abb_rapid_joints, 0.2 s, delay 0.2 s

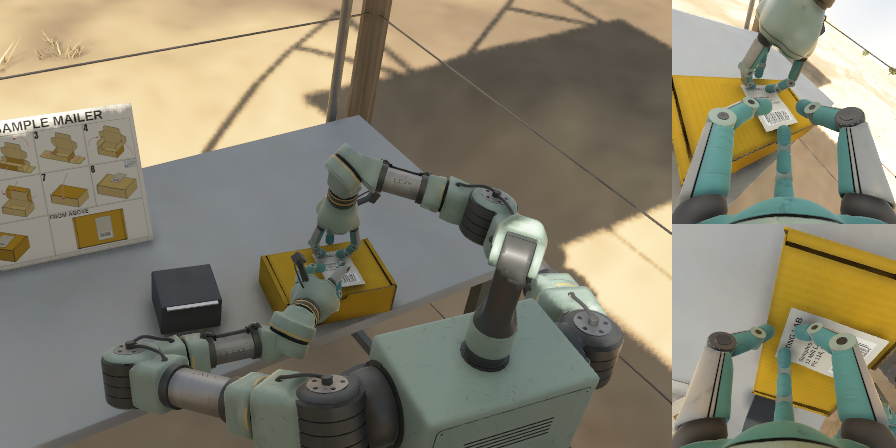R joints 85 13 -82 68 -142 111 35, 631 -73 93, 17 -5 -99, -94 29 -17, 28, tips 0 -22 147, 18 12 147, -19 11 147. L joints 64 38 -92 127 0 -54 -116, 512 -18 135, 71 -68 -18, -26 -48 84, 32, tips 0 24 146, 21 -12 147, -21 -12 147. Torso joints 310. Base. Camera -630 634 1291, 69 -39 -62, -40 -91 12
T_ROB_R: MoveAbsJ [85.3,13.0,-82.2,67.8,-142.2,110.8,35.1], vmax, fine, tool0;
T_ROB_R: g_MoveTo 27.5;
T_ROB_R: Set_thumb [0.0,-21.6,146.6];
T_ROB_R: Set_index [18.4,11.7,146.8];
T_ROB_R: Set_middle [-18.7,11.3,146.8];
T_ROB_L: MoveAbsJ [63.9,38.5,-91.5,127.5,-0.2,-53.8,-115.5], vmax, fine, tool0;
T_ROB_L: g_MoveTo 32.3;
T_ROB_L: Set_thumb [0.0,24.1,146.2];
T_ROB_L: Set_index [21.0,-12.1,146.7];
T_ROB_L: Set_middle [-20.9,-12.1,146.7];
Set_torso [310.3];
Set_base [0.0,0.0,0.0];

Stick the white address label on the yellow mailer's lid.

T_ROB_R: MoveAbsJ [86.7,16.0,-82.5,77.4,-142.2,114.2,39.7], vmax, fine, tool0;
T_ROB_R: g_MoveTo 30.7;
T_ROB_R: Set_thumb [0.0,-21.8,146.7];
T_ROB_R: Set_index [19.9,12.1,146.7];
T_ROB_R: Set_middle [-20.4,12.0,147.4];
T_ROB_L: MoveAbsJ [67.9,52.4,-91.3,138.0,2.2,-49.6,-116.5], vmax, fine, tool0;
T_ROB_L: g_MoveTo 32.5;
T_ROB_L: Set_thumb [0.0,23.3,146.1];
T_ROB_L: Set_index [20.6,-11.7,146.0];
T_ROB_L: Set_middle [-21.0,-12.2,146.6];
